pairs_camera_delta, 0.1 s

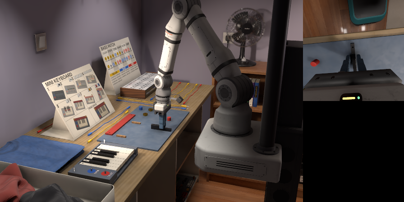R 54 118 1804, -1 95 32, -36 30 -88, 20. Base. Camera 718, 0 -95 -32

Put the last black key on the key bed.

position x=+0 y=+0 z=+0 grip=-20 | base forward=+0 left=+0 turn_left=+0.0
